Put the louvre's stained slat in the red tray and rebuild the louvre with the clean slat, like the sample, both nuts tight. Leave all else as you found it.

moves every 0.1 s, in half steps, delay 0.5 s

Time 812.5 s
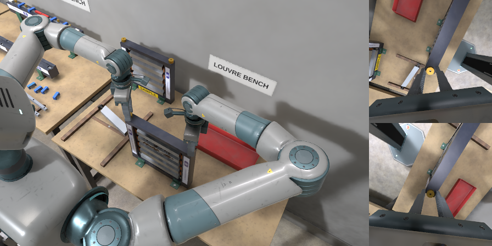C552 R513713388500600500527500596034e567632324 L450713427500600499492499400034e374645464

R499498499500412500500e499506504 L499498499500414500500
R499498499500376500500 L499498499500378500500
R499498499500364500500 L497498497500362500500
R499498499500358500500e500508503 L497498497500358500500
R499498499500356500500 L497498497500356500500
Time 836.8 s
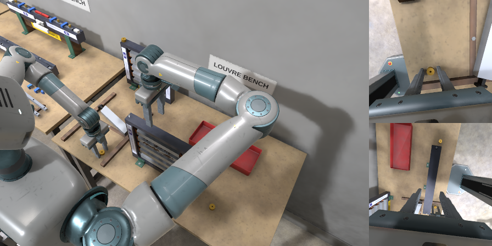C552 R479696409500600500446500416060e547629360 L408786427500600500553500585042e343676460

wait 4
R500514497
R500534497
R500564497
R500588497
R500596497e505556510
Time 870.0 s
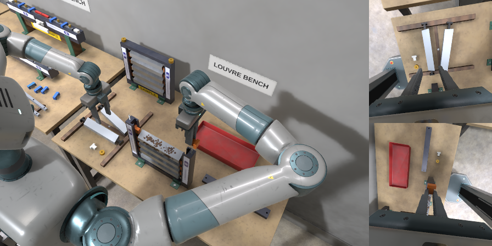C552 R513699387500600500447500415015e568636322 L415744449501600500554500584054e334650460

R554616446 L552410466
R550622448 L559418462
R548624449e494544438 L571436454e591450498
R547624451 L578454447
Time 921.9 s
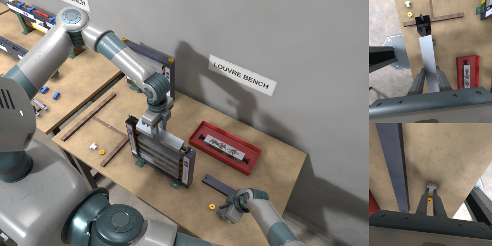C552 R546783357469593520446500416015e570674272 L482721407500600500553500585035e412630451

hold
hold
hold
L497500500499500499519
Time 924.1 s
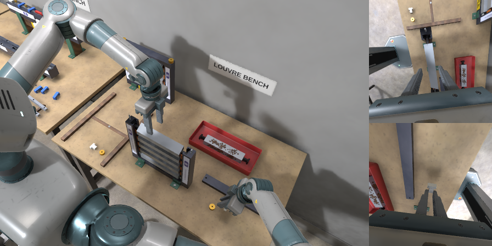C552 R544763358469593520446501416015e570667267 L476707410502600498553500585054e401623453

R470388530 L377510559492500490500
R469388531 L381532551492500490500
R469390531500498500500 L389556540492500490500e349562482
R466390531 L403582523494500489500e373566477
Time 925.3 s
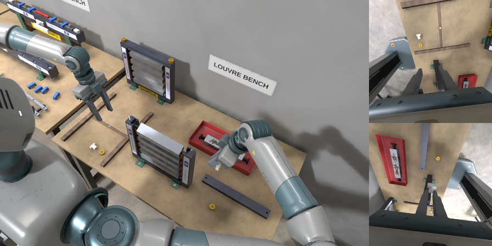C552 R529708375469593520448501415015e573652279 L422723434521597487554500584054e325644456

R432540546 L447618496495500493500
R456558528 L463610496497500494500
R478562512 L476594497
R493548502 L490564496
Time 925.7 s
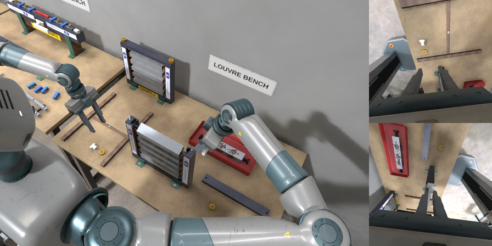C552 R514701386468593520449501414015e573647300 L410746433527595483554500584054e309658449

R499530499 L497536497
hold
R500504497
hold
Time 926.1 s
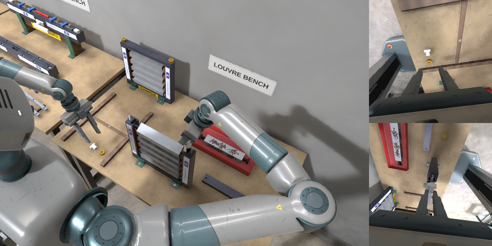C552 R503706393469593520450501414015e572649310 L402763433531593480554500584054e305663446

hold
hold
L500498497
R501500496e500496500 L503498497
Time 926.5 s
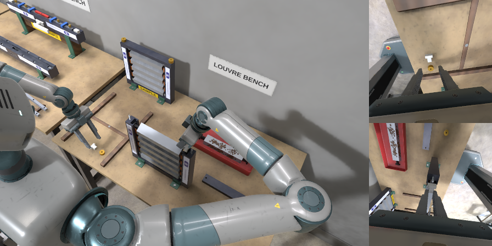C552 R503713394469593520449502414015e572653311 L401772432532593480554500584054e305667446

Re500496500
R501500496 L503498497
hold
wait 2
R500508497 L498510496500500500476
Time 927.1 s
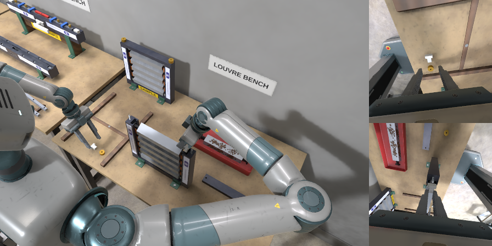C552 R503713394469593520449502414015e572652311 L401772432532593480554500584054e306667446

R500518497 L498524496
R500528497 L498544496
R500532497 L500556497
R501530499 L500552500
R499526499 L499538499
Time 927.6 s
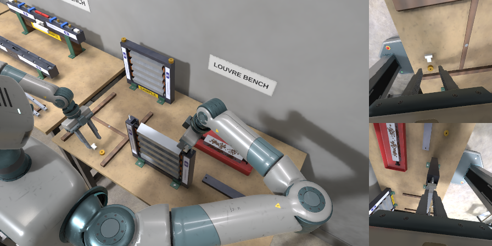C552 R503713393469593520449502414015e572652310 L401772432532593480554500584054e306666446

R500516497
L500508497
R500502497
hold
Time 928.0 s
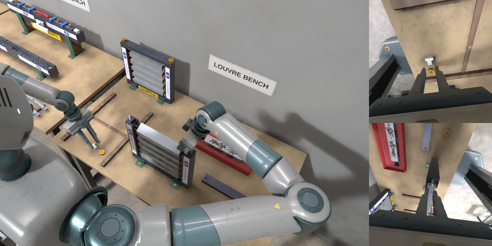C552 R503718393469593520449502414015e572655310 L401779432531593480554500584030e309671447

hold
hold
hold
R499498499500500500540 L499498499500500500470
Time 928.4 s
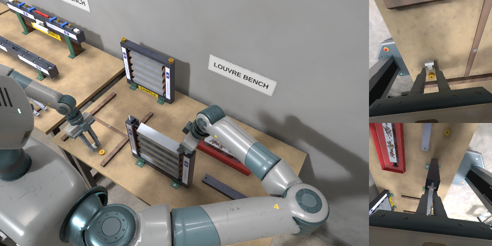C552 R503721394469593520449502414015e572656310 L401783432531593480554500584030e310672447

R499498499500500500540
R499498499500500500540
R500498497500500500512
hold
hold
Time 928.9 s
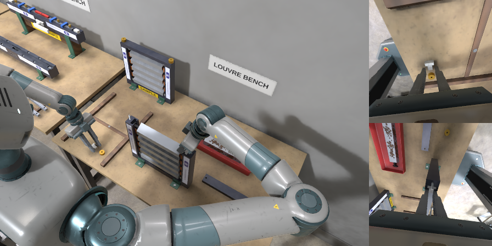C552 R503721393469593520449502414015e572656310 L401783432532593480554500584030e310672448

hold
hold
hold
hold
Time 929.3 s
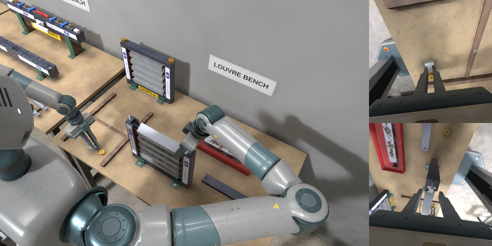C552 R503721394469593520449501414055e572656310 L401783432532593480554500584015e310672447

R499486499 L501482499
R500470497 L501462499
R503438497 L504428498e486466498
R510416495e501454496 L510400498e483454498
R540418485498500496500 L523380499
R574438475494502492500 L535370500
R602466465491502489500 L545370501
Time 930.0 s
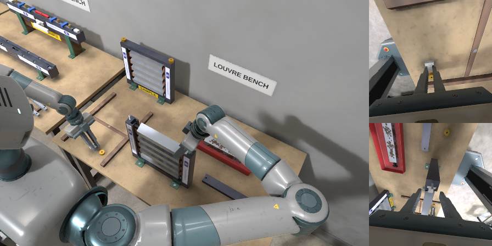C552 R503720393469593520449501414060e572656310 L401783432532593480554500584015e310672447

R616490462489502488500 L552370502
R621510461491502486500 L555372501500500500500e529452521
R620530460491502483500 L558372501e538448526
R609552463491502483500 L558372501e542446525
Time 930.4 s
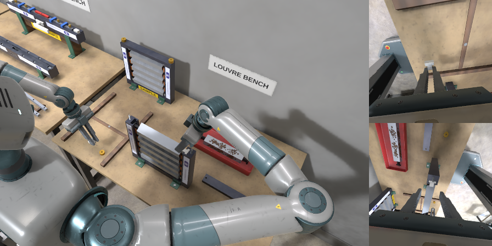C552 R506708393470593520449502414060e573649307 L403766432532593480554500584015e306663447

R597574467489500485500e502520474 L555372501e546446523
R585590472489502485500 L555372501e545442522
R577600475489502485500 L557372503e551440522
R571606475491502483500 L562376500499498499500e559436521
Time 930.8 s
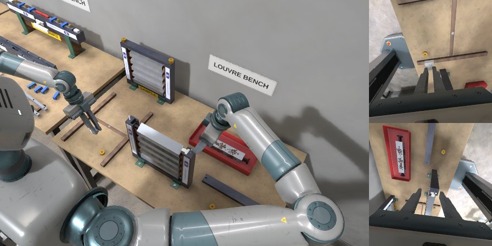C552 R523706388476596515448501414060e573648300 L411747433532593480553500585015e308658448

R568606475491502483500 L569382492e569436522
R567606474491502483500 L584402479e589440527
R567606477492502485500 L600424467e612452531
R558608480494500486500 L614454455e633458532
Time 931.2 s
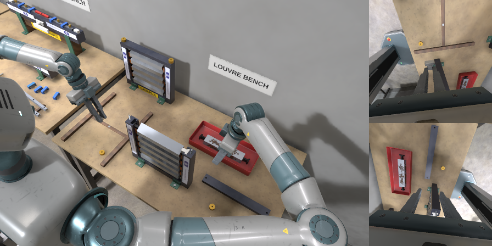C552 R540717383484598510448500415060e574651294 L420726434532593480553500585015e315649452

R549608482494500489500 L619478446
R532598488 L613506443
R518584492497500494500 L601528448
R507556495 L569552463
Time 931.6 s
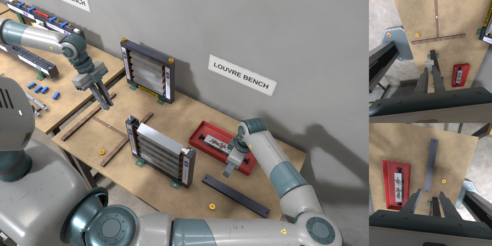C552 R552735379492600504447500415060e574656293 L432707433532593480553500585015e326638456

R501530499 L536566478
L510556492
L498534496e511516502
R497498500 L496514499500500500500
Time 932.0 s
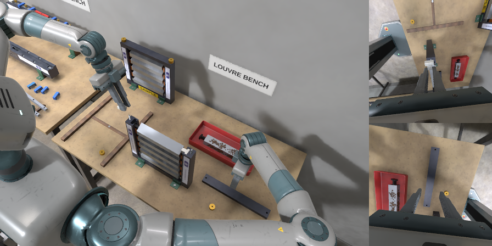C552 R561753376498600500447499415060e573662294 L451702426531593480553501585015e348632461

hold
hold
hold
hold
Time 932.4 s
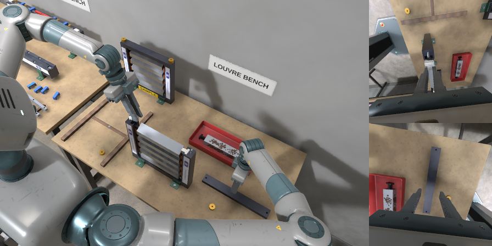C552 R562760376500600500447500415060e573666296 L460711421532593480553500585015e359636463

hold
hold
R496496499 L496498499
R494496500
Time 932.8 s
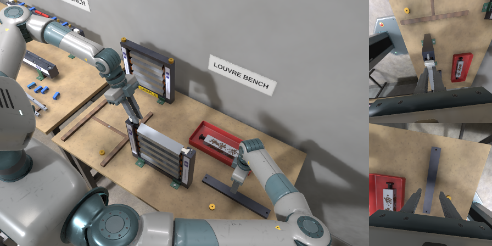C552 R562760376500600500447500415060e573666296 L460713421532593480553501585015e360636463

L494500500
hold
hold
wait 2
R499514499 L499506499500498500500
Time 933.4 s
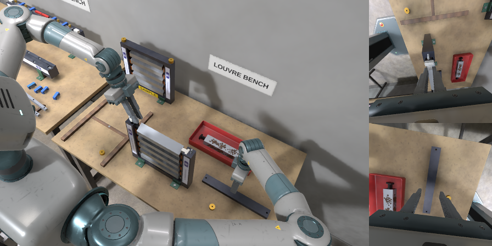C552 R562760376500600500447500415060e573666296 L460713421532593480553501585015e359636463

R499536499 L500514497
R499570499 L500518497
R499596499 L499518499
R499604499 L497522500
R499596499501502499500e491540527 L496526499
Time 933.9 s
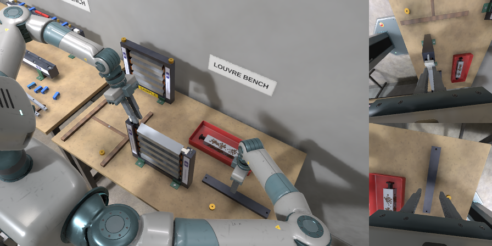C552 R562760376500600500447500415060e573666296 L460713421532593480553501585015e359637463

R496572499e493532523 L497526497
R497548500 L497520497
R499526499 L497512500
hold
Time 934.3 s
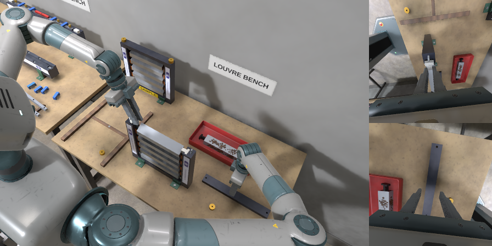C552 R562772376500600499447499415060e572672299 L460716421532593480552501585015e360639463

hold
hold
hold
R497496500500500500460 L497500497500500500527
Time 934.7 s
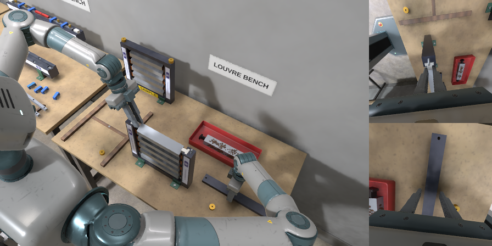C552 R562784376500600500446500416060e571676301 L460720421532593480552501585015e360641464

R499496499500500500460
R499498499500500500460
R499498499500500500490 L499498499
R497498500500500500490
